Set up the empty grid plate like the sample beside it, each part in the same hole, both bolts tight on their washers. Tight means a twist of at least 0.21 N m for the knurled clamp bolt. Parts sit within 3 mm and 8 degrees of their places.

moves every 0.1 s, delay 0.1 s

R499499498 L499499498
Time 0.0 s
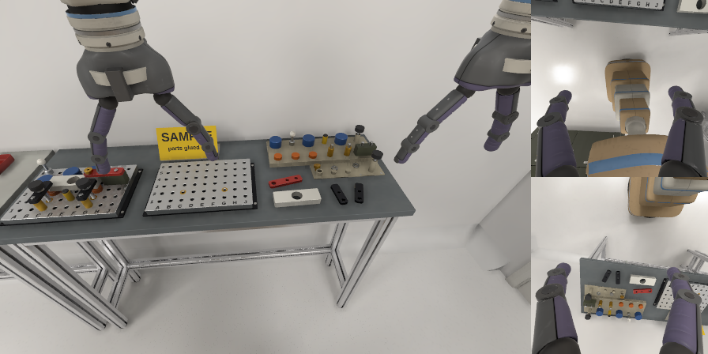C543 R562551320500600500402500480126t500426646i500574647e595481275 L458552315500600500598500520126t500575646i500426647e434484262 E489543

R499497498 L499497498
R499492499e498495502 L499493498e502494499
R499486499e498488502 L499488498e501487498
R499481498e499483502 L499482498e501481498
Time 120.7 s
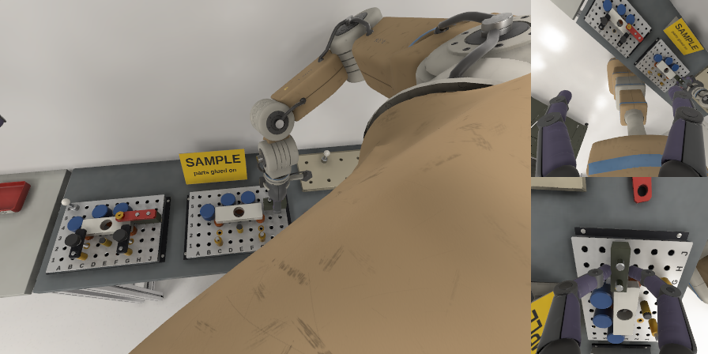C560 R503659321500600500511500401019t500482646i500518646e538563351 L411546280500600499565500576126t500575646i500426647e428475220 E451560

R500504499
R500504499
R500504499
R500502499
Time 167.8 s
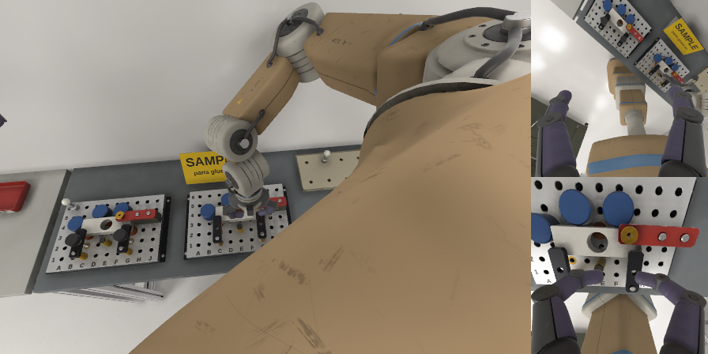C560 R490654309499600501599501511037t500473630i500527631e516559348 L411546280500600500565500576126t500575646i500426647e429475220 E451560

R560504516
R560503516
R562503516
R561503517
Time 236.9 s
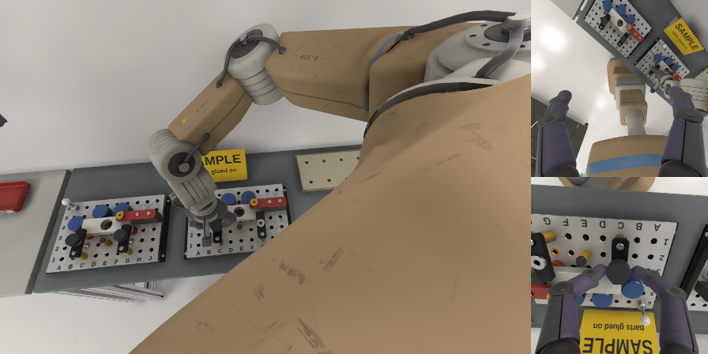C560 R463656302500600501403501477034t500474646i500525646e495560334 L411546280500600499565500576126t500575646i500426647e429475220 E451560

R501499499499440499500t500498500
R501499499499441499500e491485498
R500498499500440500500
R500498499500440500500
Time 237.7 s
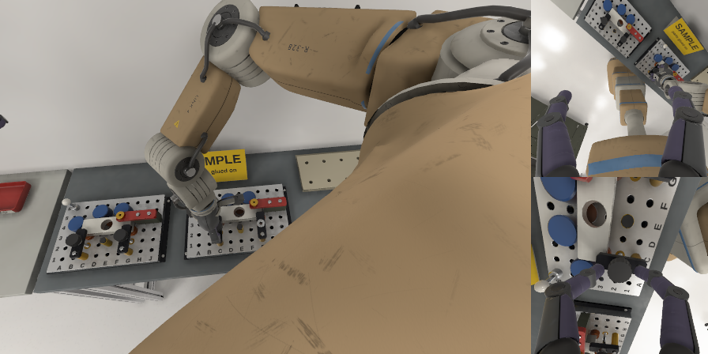C560 R463656302500600501534501406040t500471646i500528646e489550332 L411546280500600499565500576126t500575646i500426647e429475220 E451560

R501499499500440499500e500500500
R501499499499440499500e502502502
R501499499499439499500e501501501
R501498499500439499500e500499500
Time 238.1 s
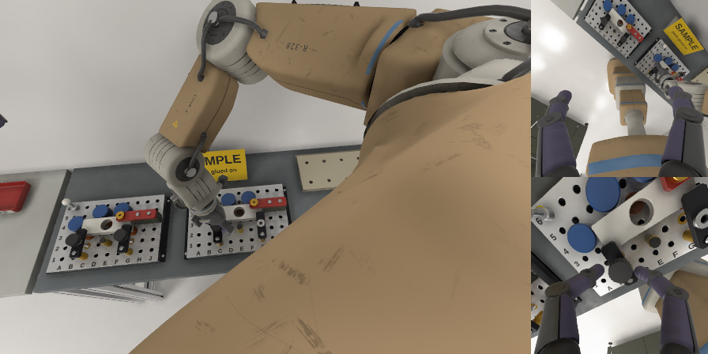C560 R463656302501600501593500464040t500471646i500528646e488549332 L411546280500600500565500576126t500575646i500426647e429475220 E451560

R501498499500440500500e500500500
R500499499500440500500e500500500
R501499499500441499500e500500500
R500498499500440499500e500500500
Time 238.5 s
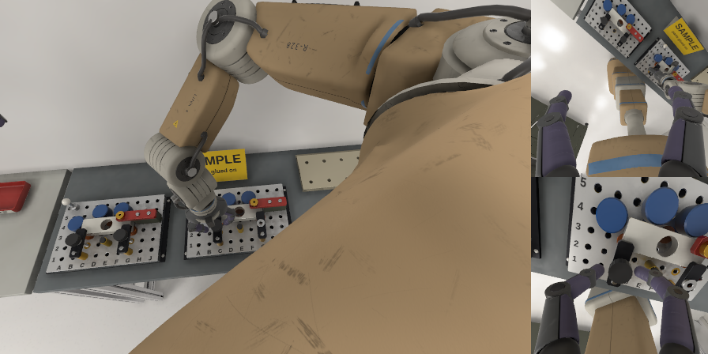C560 R463656302500600501589499546040t500471646i500528646e488549332 L411546280500600500565500576126t500575646i500426647e429475220 E451560

R501499499500440499500e500500500
R501499499499439500500e500500500
R501499499499439500500e501500501
R500499499500440499500
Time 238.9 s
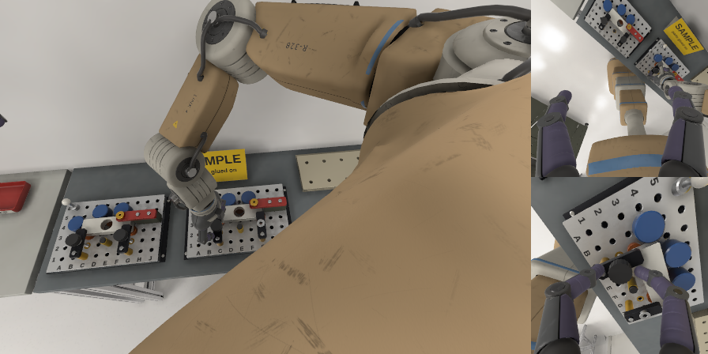C560 R463656302500600501525499597040t500471646i500528646e488549332 L411546280500600500565500576126t500575646i500426647e429475220 E451560

R500498499500443499500
R500498500500463500500
hold
R501499499
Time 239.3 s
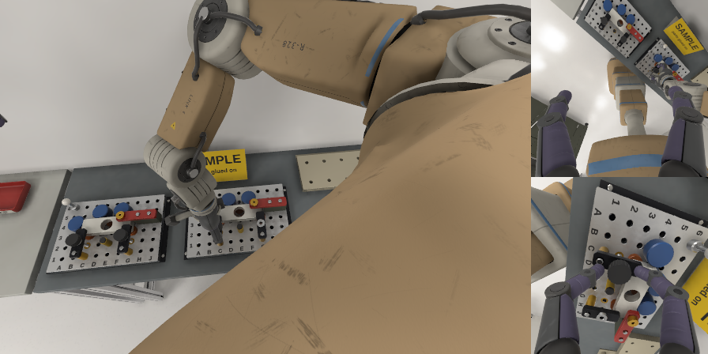C560 R463656302500600501462499592040t500471646i500528646e486546331 L411546280500600500565500576126t500575646i500426647e429475220 E451560

hold
Rt500505500i500495500
hold
Rt500506500
Rt500506500i500495500
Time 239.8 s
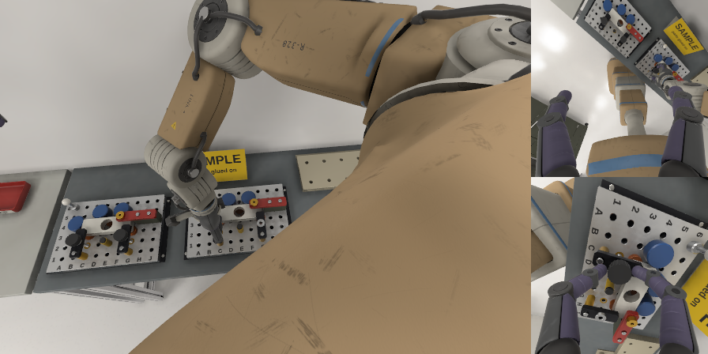C560 R463656302500600501462499592032t500476646i500524646e486546331 L411546280500600500565500576126t500575646i500426647e429475220 E451560

Rt500506500i500495500
Rt500502500i500499500
Rt500506497i500491497
Rt500511495i500483494
R500499500500503500500t500515494i500479492
R501498499500522500500
R501498499500542500500t500515495
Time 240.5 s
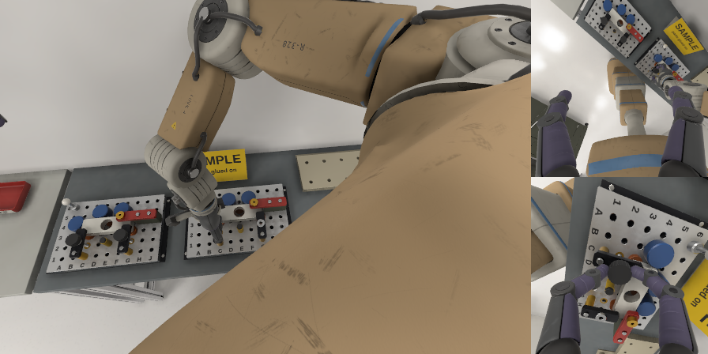C560 R463656302500600501463499593026t500479646i500521646e486546331 L411546280500600500565500576126t500575646i500426647e429475220 E451560

R501498499500554501500
R501498499501556501500
R501498499501556501500
R501498498500556500500
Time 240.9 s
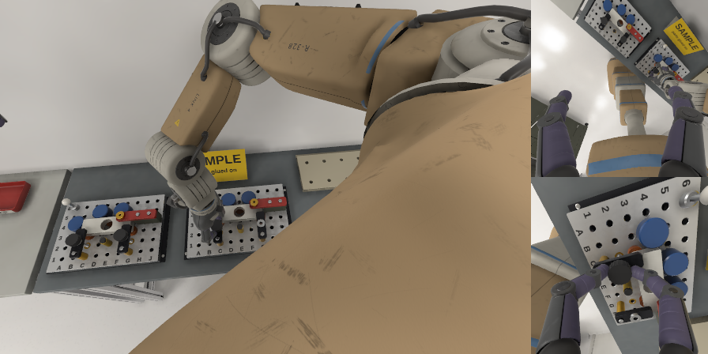C560 R463656302500600501529499596026t500479646i500521646e489551333 L411546280500600499565500576126t500575646i500426647e429475220 E451560

R501498498500556501500
R501498498500556501500
R501498498501555501500
R501498497500557500500
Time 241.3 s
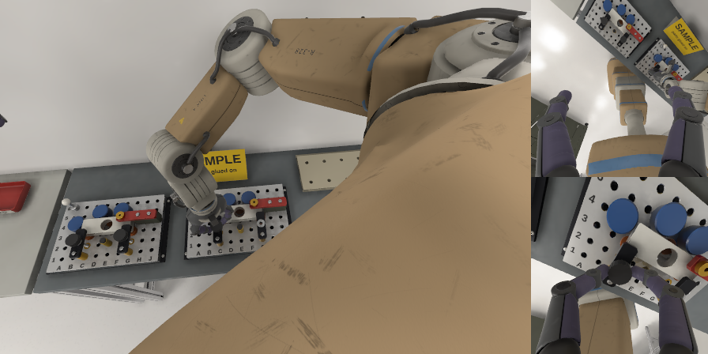C560 R463656302500600501588500547026t500479646i500521646e493556334 L411546280500600499565500576126t500575646i500426647e429475220 E451560

R500498497500556500500
R500498497500556501500
R500498497501557501500
R500498497500557501500e501504499
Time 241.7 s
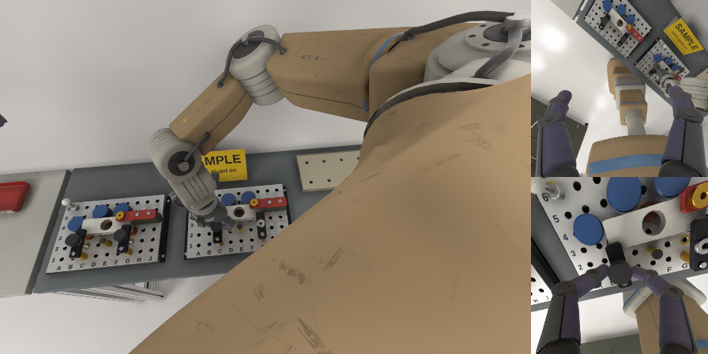C560 R464656302500600501596500471026t500479646i500521646e496561334 L411546280500600499565500576126t500575646i500426647e429475220 E451560

R499498497500555501500
R499498497500556501500e498498499
R499498497500557501500e497496499
R499498497501557501500e497497499
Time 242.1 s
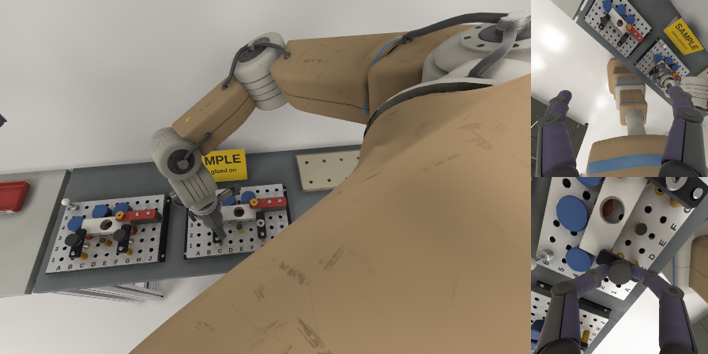C560 R464656302500600501546501411026t500479646i500521646e497563334 L411546280500600499565500576126t500575646i500426647e429475220 E451560

R498498497501557501500e498499499
R498498498500556501500e499500499
R498497498500557501500e498497500
R498497498500556501500
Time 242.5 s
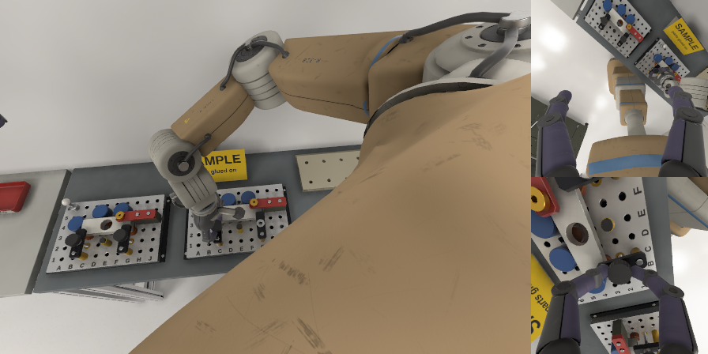C560 R464656302501600501468501405026t500479646i500521646e497563334 L411546280500600499565500576126t500575646i500426647e428475220 E451560

R498498499501557501500e498499499
R498498499501557501500
R498497499501557501500e498497500
R499497499500556501500e500499501
